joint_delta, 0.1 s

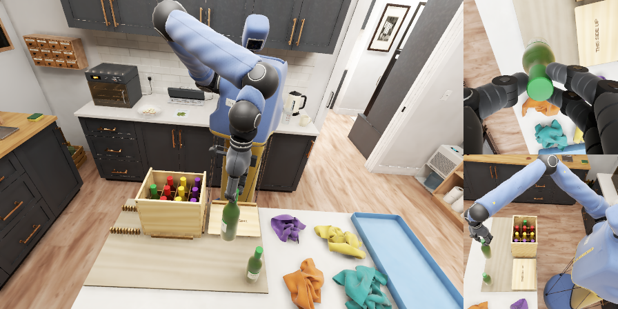R joints 127 -4 -116 76 -71 42 -16, 794 197 525, 0 0 -100, -100 -8 0, 16, tips 0 -24 176, 15 15 178, -15 14 178. Torso joints 858. Base. Camera 1250 306 1016, -77 -22 -59, -34 94 9

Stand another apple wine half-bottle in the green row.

R509549509552491486534485t500528487i500477489m500475488 B500500500
